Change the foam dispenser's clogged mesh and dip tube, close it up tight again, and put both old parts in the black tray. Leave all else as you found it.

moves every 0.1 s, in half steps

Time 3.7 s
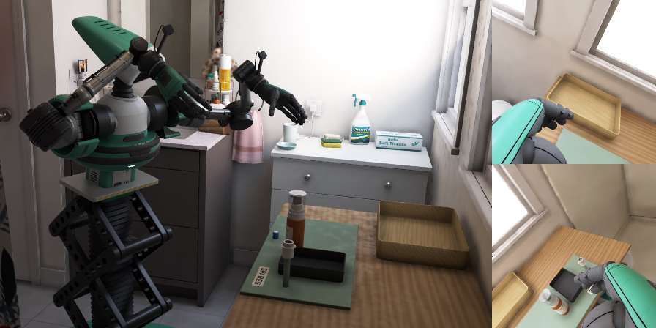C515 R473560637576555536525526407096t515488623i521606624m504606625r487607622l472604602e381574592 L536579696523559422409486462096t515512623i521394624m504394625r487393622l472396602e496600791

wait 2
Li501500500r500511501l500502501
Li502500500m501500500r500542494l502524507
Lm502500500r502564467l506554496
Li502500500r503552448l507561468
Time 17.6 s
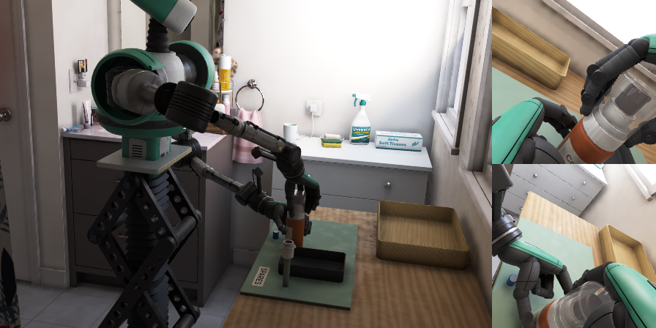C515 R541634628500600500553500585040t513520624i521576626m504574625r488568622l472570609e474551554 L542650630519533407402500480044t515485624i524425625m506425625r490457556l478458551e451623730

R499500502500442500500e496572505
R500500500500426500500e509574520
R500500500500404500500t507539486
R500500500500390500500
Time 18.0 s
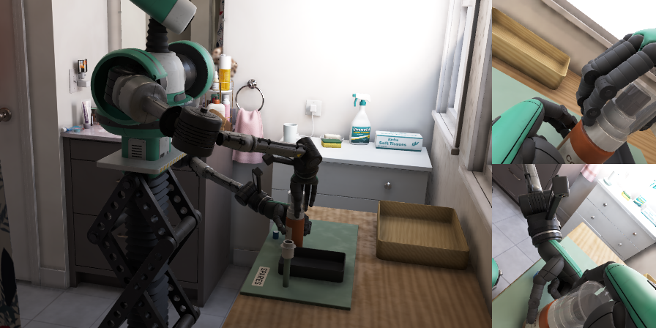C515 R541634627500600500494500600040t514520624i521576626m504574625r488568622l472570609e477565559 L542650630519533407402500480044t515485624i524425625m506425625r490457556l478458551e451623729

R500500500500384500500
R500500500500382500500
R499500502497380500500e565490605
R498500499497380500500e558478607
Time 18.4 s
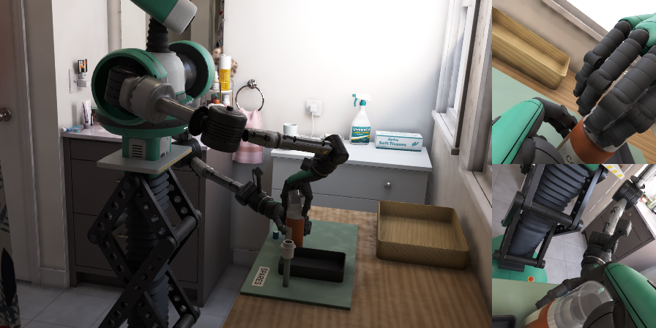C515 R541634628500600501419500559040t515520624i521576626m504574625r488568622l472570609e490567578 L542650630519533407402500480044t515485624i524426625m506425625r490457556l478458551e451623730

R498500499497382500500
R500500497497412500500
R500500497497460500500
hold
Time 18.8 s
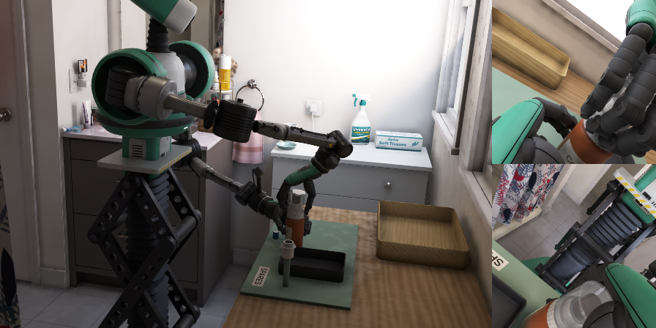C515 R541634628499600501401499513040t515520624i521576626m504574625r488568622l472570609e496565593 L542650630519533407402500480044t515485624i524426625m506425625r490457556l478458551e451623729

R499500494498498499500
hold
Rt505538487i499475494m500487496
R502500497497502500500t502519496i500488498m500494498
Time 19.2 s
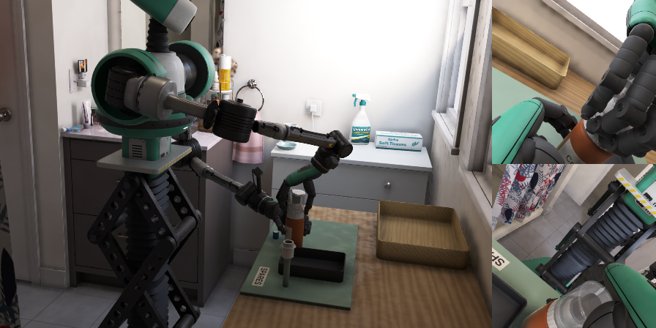C515 R541634628500600501401499512040t515520624i521576626m504574625r488568622l472570609e496565593 L542650630519533407402500480044t515485624i524426625m506425625r490457556l478458551e451623730

R501500496t500499500i500501500m501500500
R500500497498502499500m500501500r500501500l500501500
R501500496498502499500t500499500i500502500m500502500r500502500l500502500
R501500496498506499500t501499500i500502500m500502500r500503500l500503500
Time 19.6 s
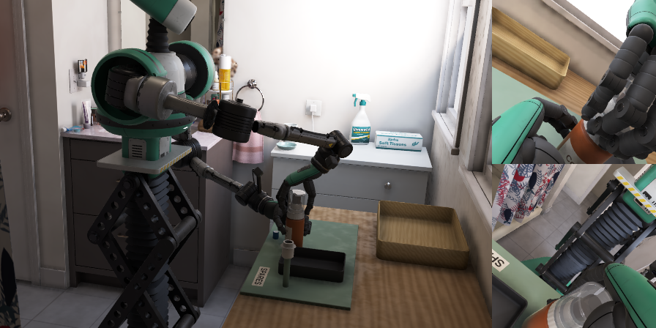C515 R541634628500600500401500514045t514517624i521578626m504576626r488569622l472571609e496565592 L542650630519533407402500480044t515485624i524426625m506425625r490457556l478458551e451623730

R501500498500510500500t501498500i500503500m500503500r500504500l500504500
R500500500500540500500t501491500i500508500m500509500r500513500l501510500e493498474
R500500500500582500500t500493500i500506500r500512500l500512500
R500500497500610500500t500496500i500502500m500504500e461508408
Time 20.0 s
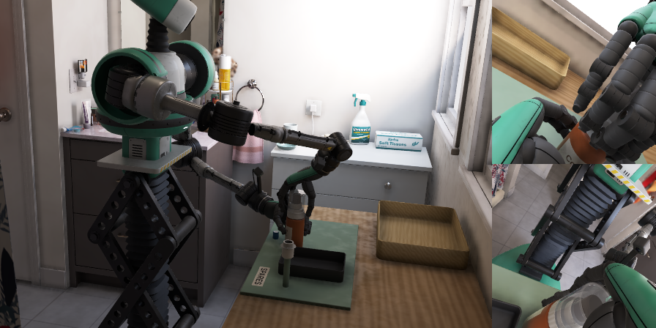C515 R541634628500600500415500553060t515510624i521585626m504584626r488581622l472583610e494565586 L542650630519533407402500480044t515485624i524426625m506425625r490457556l478458551e451623730

R500500497500618500500i500498500
R500498500501618498500r500501500e438498395
R499500502501620498500
R500500500503616500500e433482414
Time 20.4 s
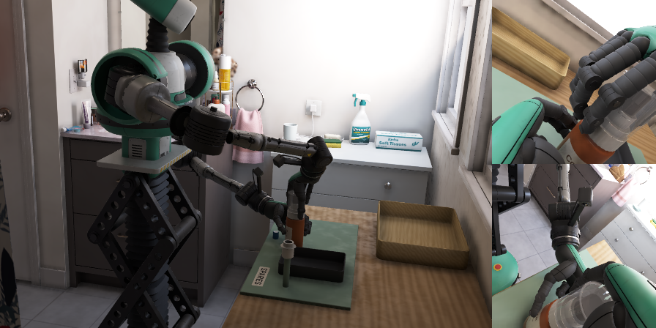C515 R541634628500600499487501599058t515510624i521583626m504583626r488583622l472585609e482566565 L542650630519533407402500480044t515485624i524426625m506425625r490457556l478458551e451623730

R500498500503612500500
R499498502501600498500e465438454
R498496503501578498500e488424480
R500498500501560498500e498432493 Le500498500
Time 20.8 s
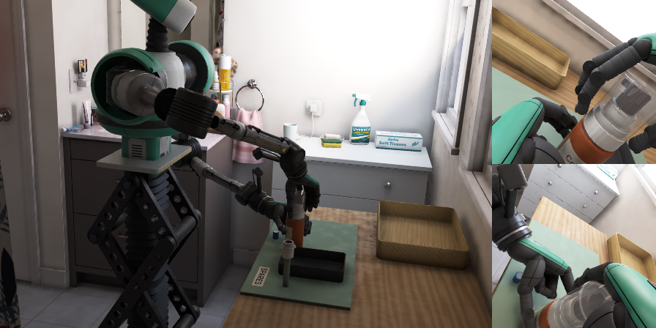C515 R541634628500600499552501586058t515510624i521583626m504583626r488583622l472585609e474554555 L542650630519533408402500480044t515485624i524426625m506425625r490457556l478458551e451623730

R500498500501554498500
R496504502502554501500
R499498502502556501500
R499500502500560500500
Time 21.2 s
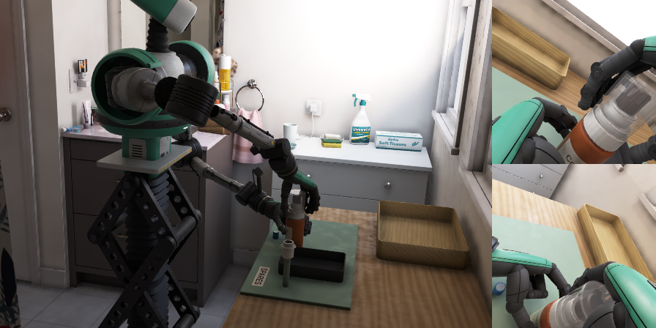C515 R541634628499600500582501558058t515510624i521583626m504583626r488583622l472585609e474548555 L542650630519533407402500480044t515485624i524426625m506425625r490457556l478458551e451623730

R502498501500562500500
R503498500500568500500
R503500500500588500500e523534523
R502500501498608499500
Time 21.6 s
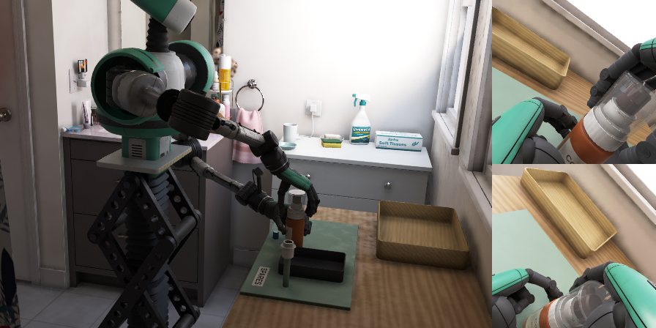C515 R541634628499600500600501502058t515510624i521583626m504583626r488583622l472585609e475555556 L542650630519533408402500480044t515485624i524425625m506425625r490457556l478458551e451623730

R503498502498618499500e557534563
R502500501500620500500
R502500501499618502500e555538582
R500500500499604502500
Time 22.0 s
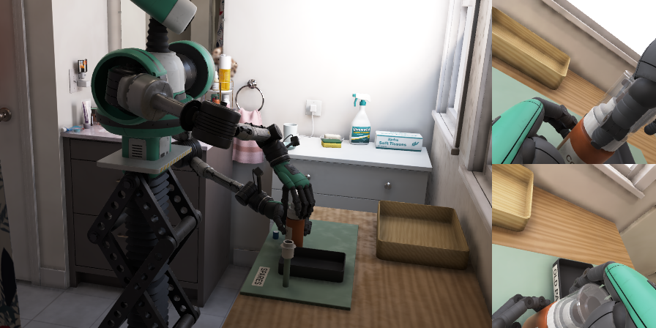C515 R542634628501600501566500425058t515510624i521583626m504583626r488583622l472585609e486563570 L542650630519533407402500480044t515485624i524426625m506425625r490457556l478458551e451623730

R499500502497560500500
hold
R498500499499502502500
hold
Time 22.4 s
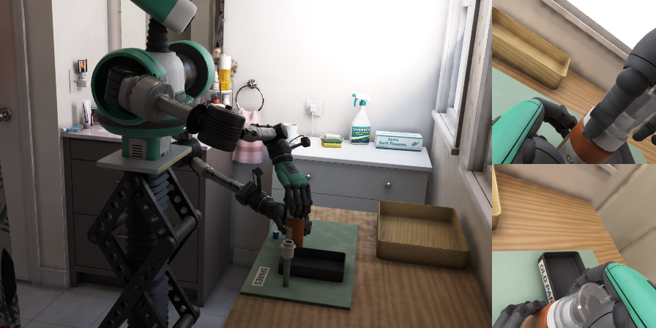C515 R541634628500600500552500415058t515510624i521583626m504583626r488583622l472585609e489566576 L542650630519533407402500480044t515485624i524425625m506425625r490457556l478458551e451623730

Rt500504500i500497500m500496500r500496500l500497500
Rt500505500i500496500m500495500r500495500l500496500
R502500501500498500500t500505500i500496500m500495500r500495500l500496500
Rt500505500i500495500m500494500r500495500l500496500
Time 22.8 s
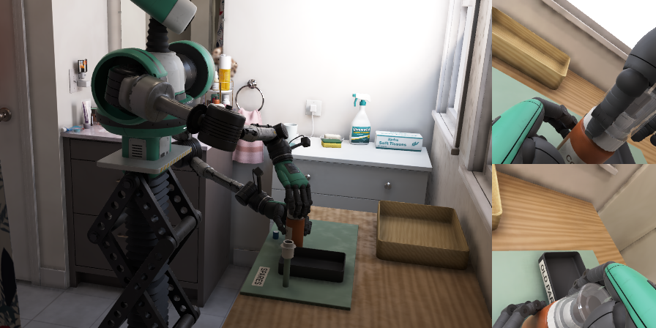C515 R541634628500600500553500415049t515515624i521579626m504578626r488578622l472581610e489566576 L542650630519533407402500480044t515485624i524425625m506425625r490457556l478458551e451623730

R500500500500498500500t500504500i500495500m500494500r500495500l500496500
Rt500499500i500494500m500494500r500495500l500496500
R500500500500498500500t500501500i500498500m500499500r500494500l500496500
Rt501515497i500492498m500497498l500494500
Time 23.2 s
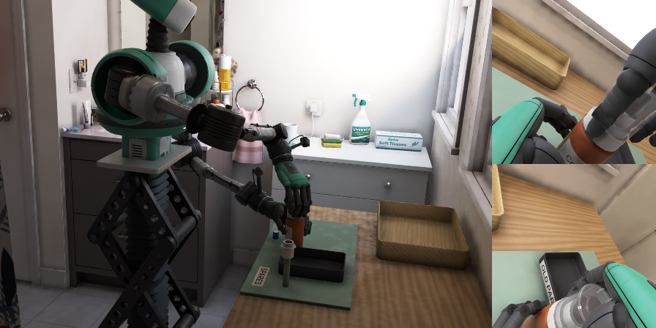C515 R541634628500600500554500416045t515515624i521575626m504574626r488571622l472575610e489566576 L542650630519533407402500480044t515485624i524426625m506425625r490457556l478458551e451623730

R500500500502482501500t502530493i499486497m500494498
R500500500502440501500t503536489i499481495m500490497e479472455
R500500497500400500500t502534490
R500500497500384500500t502534490i500479495m501488497r500498500l500498500
